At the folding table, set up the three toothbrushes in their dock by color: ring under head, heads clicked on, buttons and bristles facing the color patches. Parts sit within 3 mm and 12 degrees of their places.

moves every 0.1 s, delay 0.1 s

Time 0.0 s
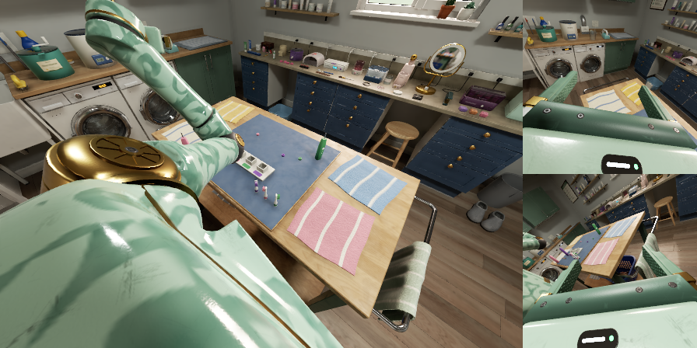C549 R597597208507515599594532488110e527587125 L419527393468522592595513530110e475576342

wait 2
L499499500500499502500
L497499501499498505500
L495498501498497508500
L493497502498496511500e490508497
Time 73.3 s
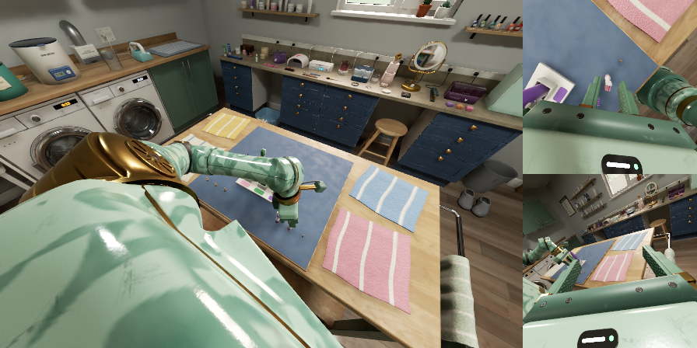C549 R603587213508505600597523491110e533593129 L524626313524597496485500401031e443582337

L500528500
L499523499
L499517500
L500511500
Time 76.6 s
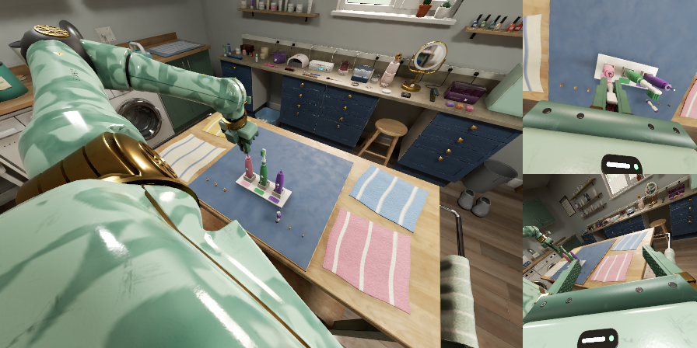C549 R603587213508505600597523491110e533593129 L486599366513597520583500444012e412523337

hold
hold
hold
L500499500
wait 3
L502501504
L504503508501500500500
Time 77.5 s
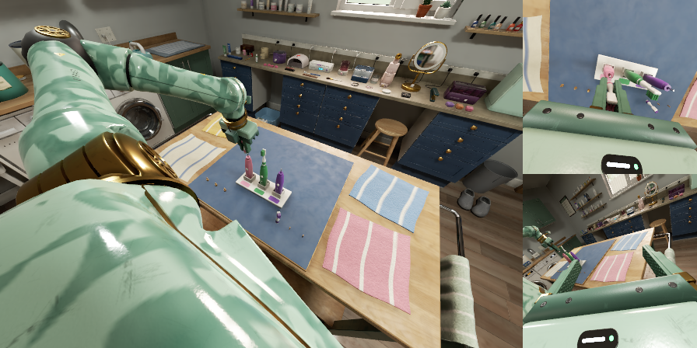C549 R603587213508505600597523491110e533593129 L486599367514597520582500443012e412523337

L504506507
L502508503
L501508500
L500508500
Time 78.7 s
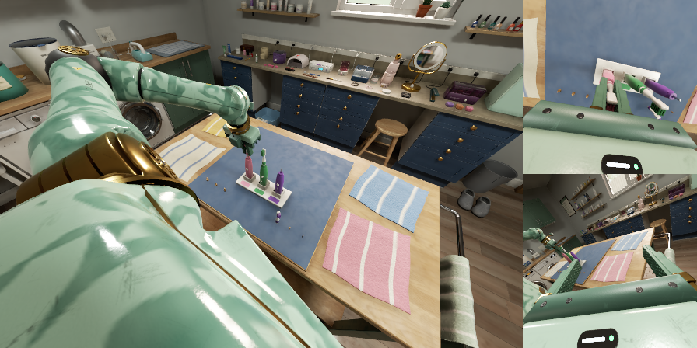C549 R603587213508505600597523491110e533593130 L488605369514597521582501443012e414530339

L499512499
L500515499
L499519500
L499518501
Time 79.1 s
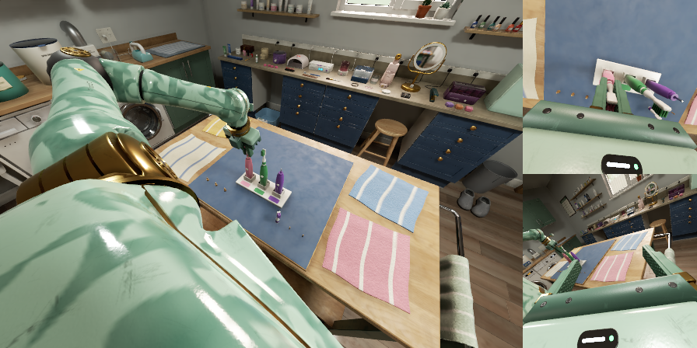C549 R603588213508505600597523491110e533593130 L488606370514596522582501443012e414531340

hold
hold
hold
L499507500
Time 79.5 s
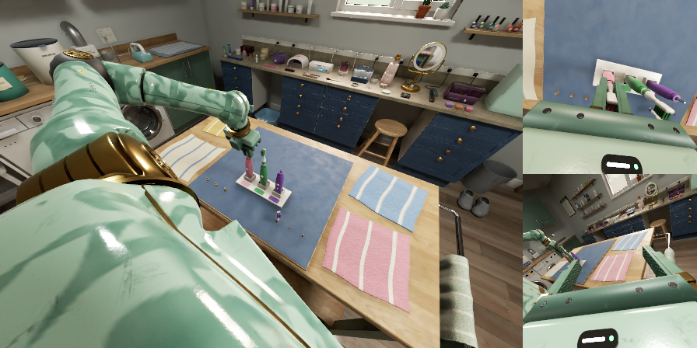C548 R603588213508505600597523491110e533593130 L488607370514596523582501443012e414531340

L499501500498500501516
L500499500
hold
hold
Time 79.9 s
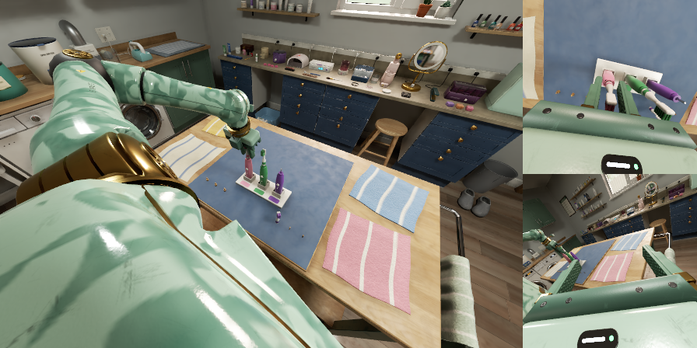C549 R603587213508505600597523491110e533593129 L487607369513597521582501443028e414531339

hold
hold
hold
L497490494500498500500
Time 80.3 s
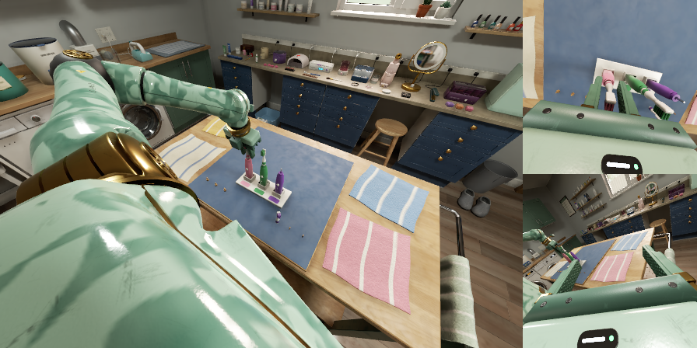C549 R603587213508505600597523491110e533593129 L488607369513597521582501443028e414531339

L494479486500494500500
L493470476499490500500e494468490
L495469468499486500500
L504484463499483500500
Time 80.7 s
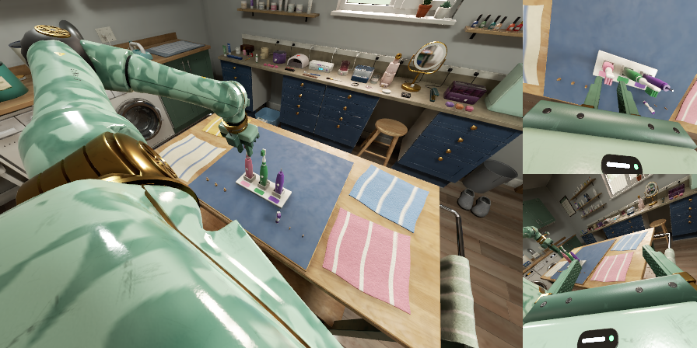C549 R603587213508505600597523491110e533593129 L486600364512597522587501450028e412523337

L515503461498483500503
L520518466498485500500
L520523473499486501500e518599513
L521526476500485500500e528596505
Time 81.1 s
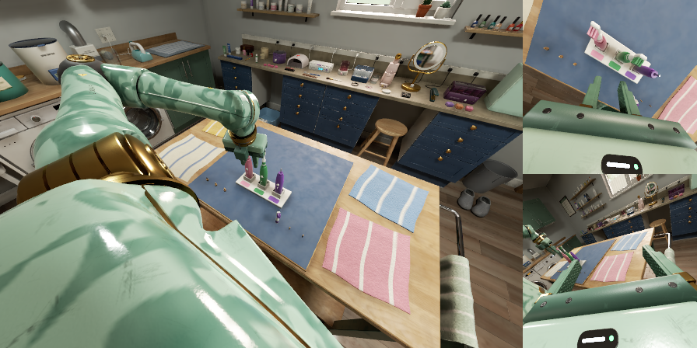C549 R603587213508505600597523491110e533593130 L490599349507597522596500471031e415533340

L527527472500485500500e540577503
L529529468501484501500
L529529466501483501500
L527528467501483500500
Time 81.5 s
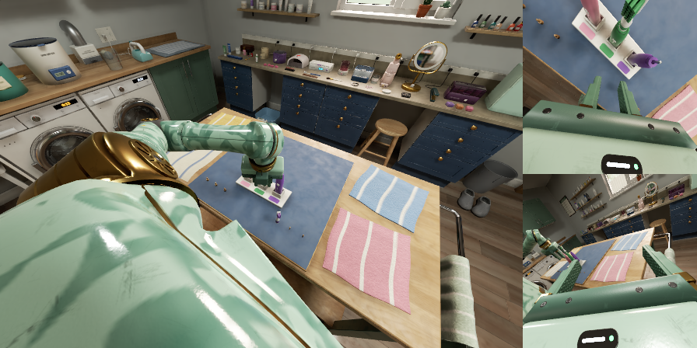C549 R603587213508505600597523491110e533593129 L501611335501597523600500496031e429567342

L524525470501485500500
L520521475502487500500
L516516480501491499500
L511511486500494499500e518505499
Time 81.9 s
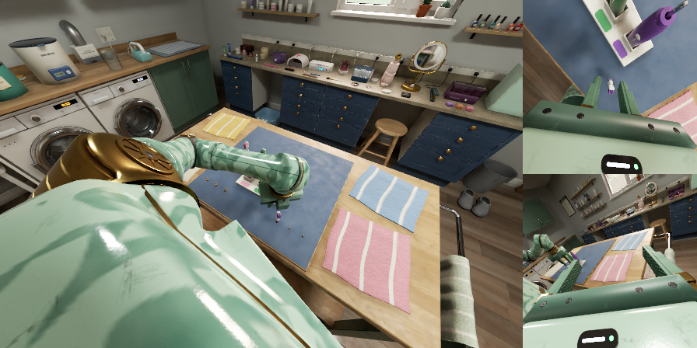C549 R603587213508505600597523491110e533593129 L510621325496597524599500515031e447579341

L505506493e510499502
Le503499501
L500500499
hold
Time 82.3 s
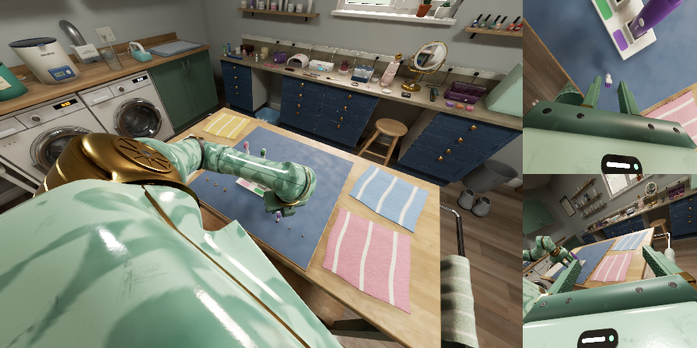C549 R603587213508505600597523491110e533593129 L513624321495597524598500520031e452580341

hold
hold
L499509501
L499519501
L499527500500501501500
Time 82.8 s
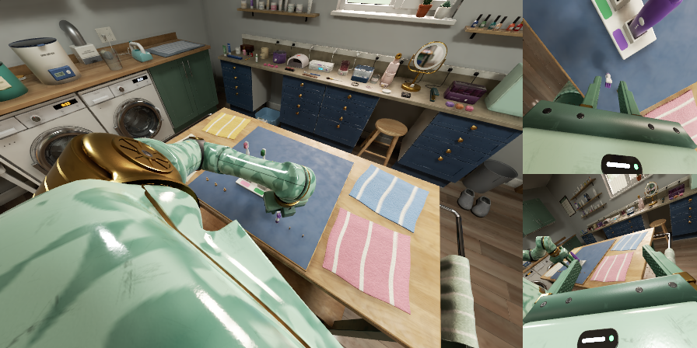C549 R603587213508505600597523491110e533593129 L513625321496597524598500520031e451581340

L500530500
L500528500
L500523500
L499516500
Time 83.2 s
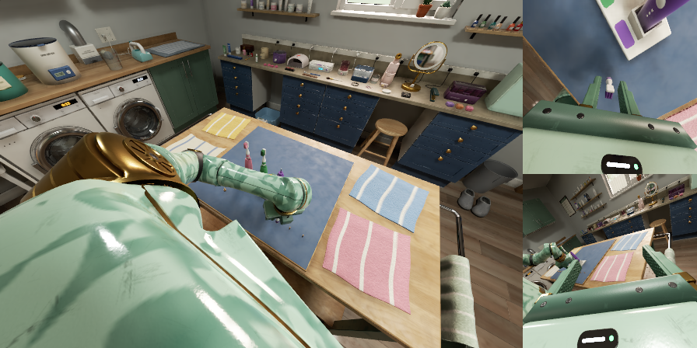C549 R603587213508505600597523491110e533593129 L513637321494597524598501519031e449587335

L500511500
L500505500
hold
hold
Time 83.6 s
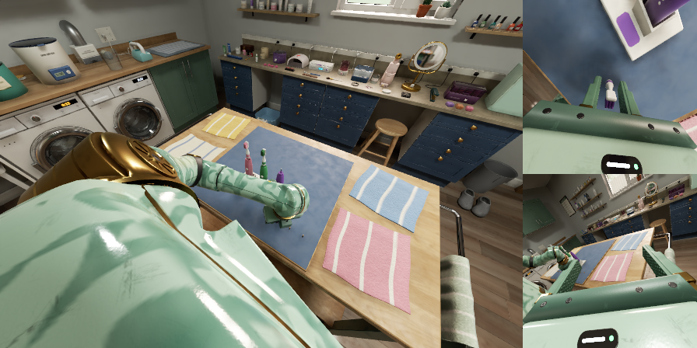C549 R603587213508505600597523491110e533593129 L513642321495597524598501519031e448589333

L500500500500500500469
hold
hold
hold
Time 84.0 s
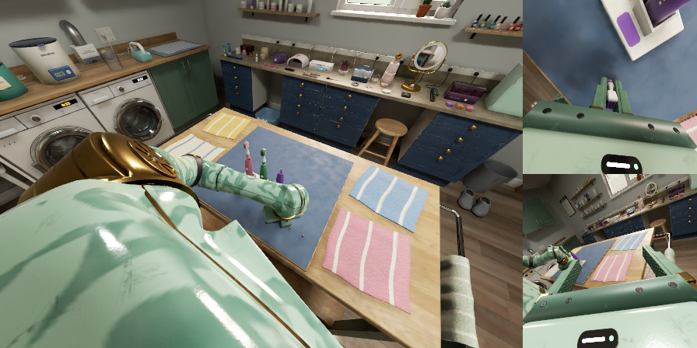C549 R603587213508505600597523491110e533593129 L513642321495597524598501519012e448589333

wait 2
L500488500e499498501
L500476501500502499500
L502466508500509500500
L504460515500518500500
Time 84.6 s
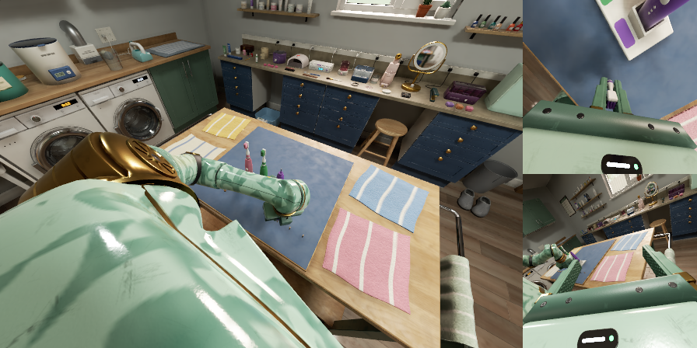C549 R603587213508505600597523491110e533593129 L513636322496597524599500517012e448588334

L504456522500524500500
L502456524500527500500
L500456526500528500500e486475513
L499457527500527500500e485477510
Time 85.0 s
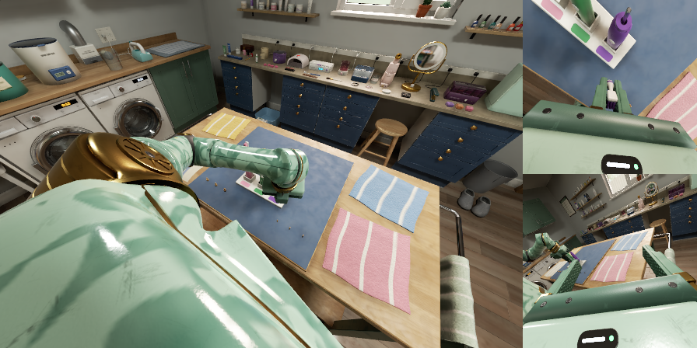C549 R603587213508505600597523491110e533593129 L514620329503597524599500487012e446578341

L500462527499525500500
L501468526500523500500
L501475524500517500500
L501483520500511500500
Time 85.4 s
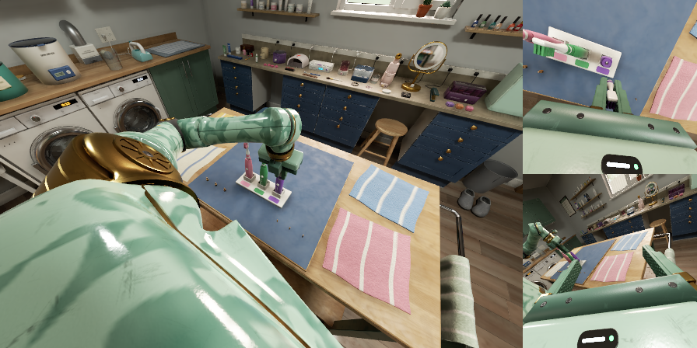C549 R603587213508505600597523491110e533593129 L514602341513597521586500449012e440568345

L502491514
L501496507
hold
L500499501
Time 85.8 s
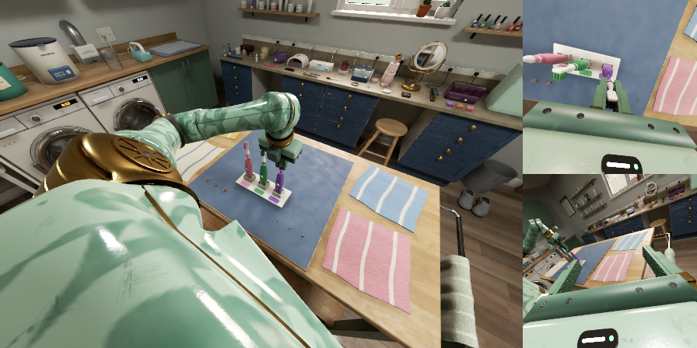C549 R603587213508505600597523491110e533593129 L515599346514597520582500443012e439566346

hold
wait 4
L501501504501501500500
L502502508
L502505507
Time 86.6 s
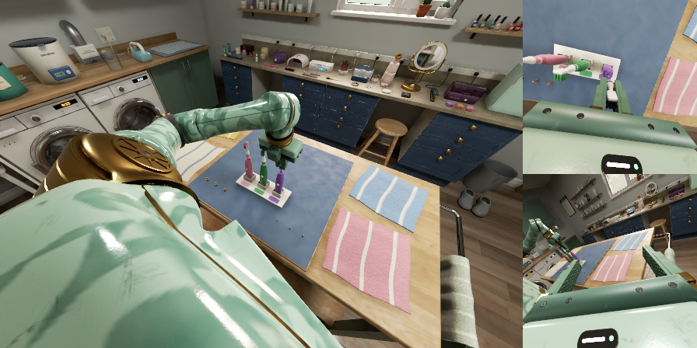C549 R603587213508505600597523491110e533593129 L515599347514597520582500443012e439566346

L501506503
L500507501
L500508500
L500508500
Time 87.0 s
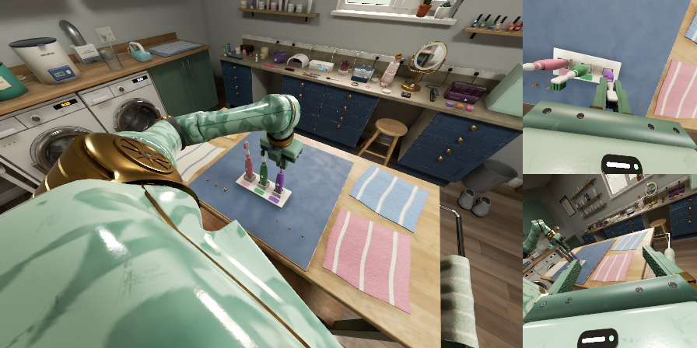C549 R603587213508505600597523491110e533593129 L516601349514597521582500443012e439568345

L500508500
hold
L500504500
hold
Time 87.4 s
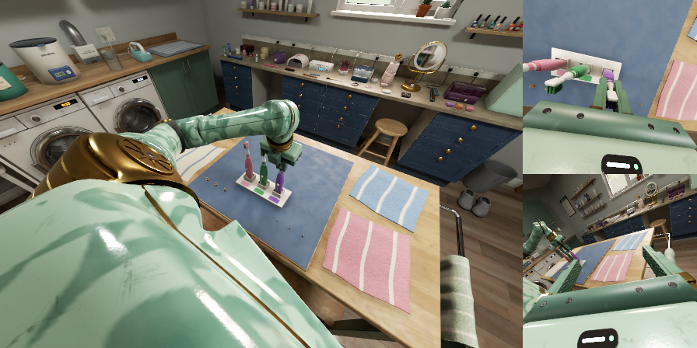C549 R603587213508505600597523491110e533593129 L516604349514597521582500443012e438569344

hold
L499507499e499507496
L499512499
L500515500
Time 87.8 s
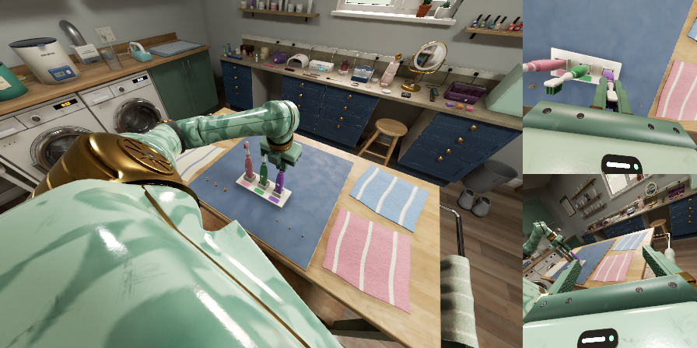C549 R603587213508505600597523491110e533593129 L516605349514597521582500443012e438570344

L500518500
hold
L499514500499500501500
hold
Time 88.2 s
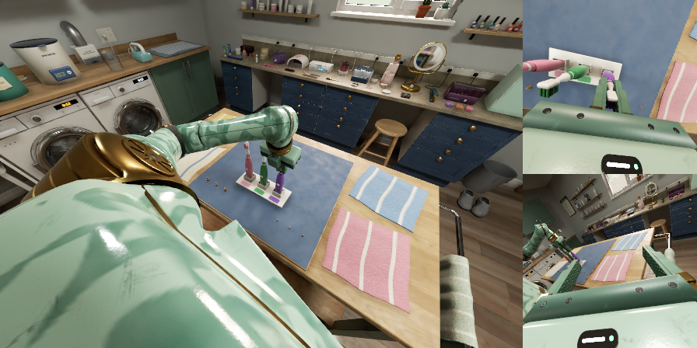C549 R603587213508505600597522491110e533593130 L516607350515596522582500443012e438572343

hold
L499507500
L499501500498500501516
L500499500
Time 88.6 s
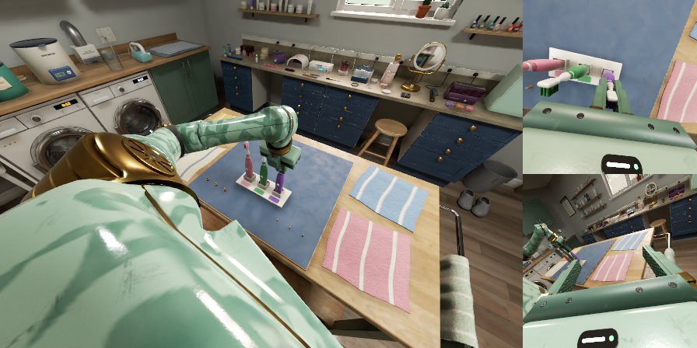C549 R603587213508505600597523491110e533593130 L516607350515596522582500443012e438572343

hold
hold
hold
hold
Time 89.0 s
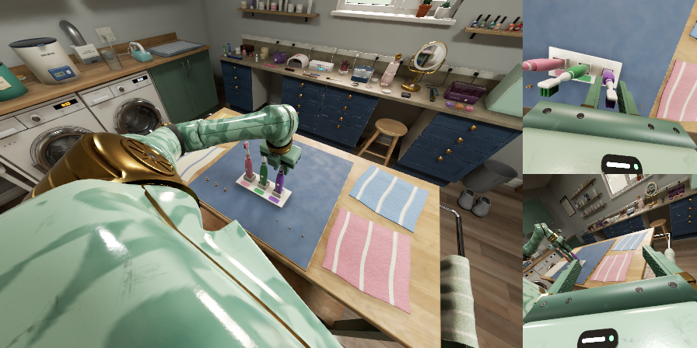C549 R603587213508505600597523491110e533593129 L516606349515597521582500443028e438571343

L497489494
L494476486500500500509
L495465477501500500500
L501460472501500499512
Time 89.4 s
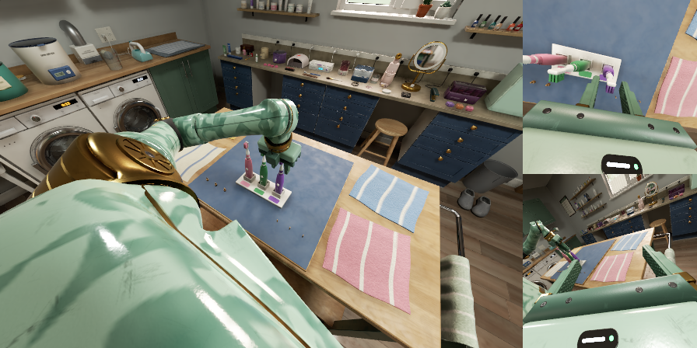C549 R603587213508505600597523491110e533593129 L515602346515597521582500443037e437568344

L516464469502500498500
L531473468502500498500
L542488469502500498500
L546501471502500498500
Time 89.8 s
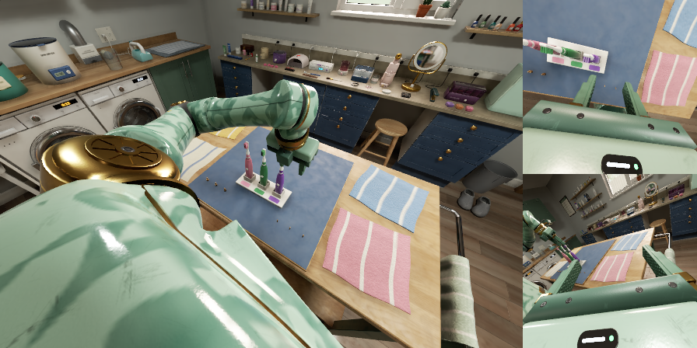C549 R603587213508505600597523491110e533593129 L523587333517595524582500443049e450560350

L543510474502501498500
L536514478502501498500
L527514483
L520511488501500498500
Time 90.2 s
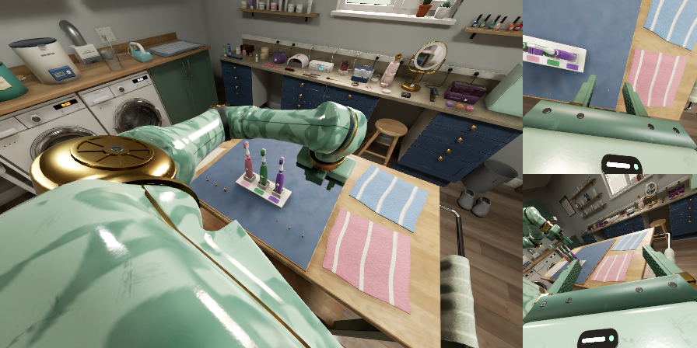C549 R603587213508505600597523491110e533593129 L538591323519594527582500443049e472562349

L511506494
hold
hold
hold
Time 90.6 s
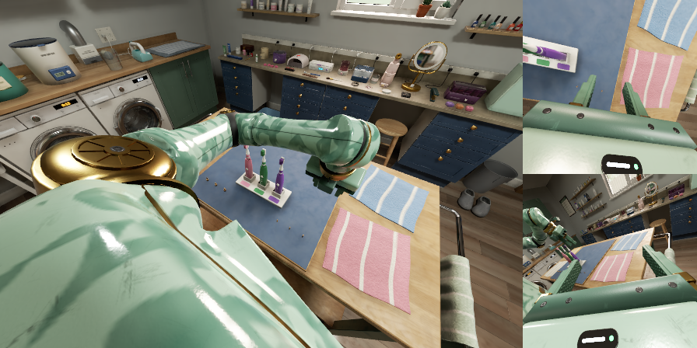C549 R603587213508505600597523491110e533593129 L543594320521594528582499443049e478565347

hold
hold
hold
hold
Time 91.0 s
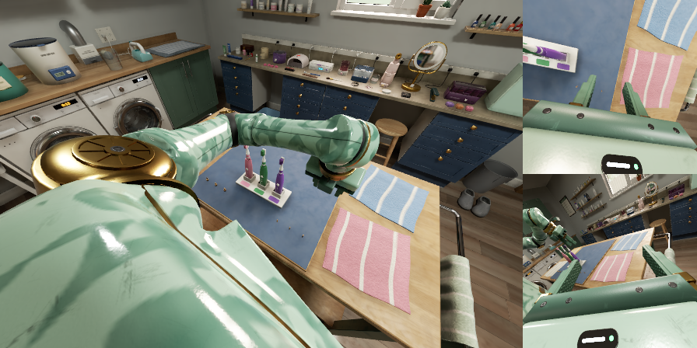C549 R603587213508505600597523491110e533593129 L543594320521594527582499443049e478565347

hold
hold
hold
hold
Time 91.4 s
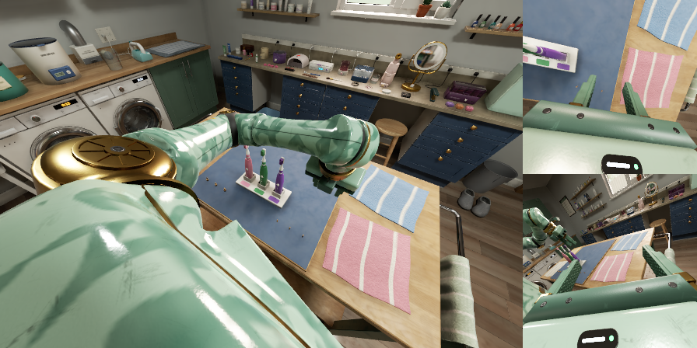C549 R603587213508505600597523491110e533593129 L543594320521594527582499443049e478565347

done
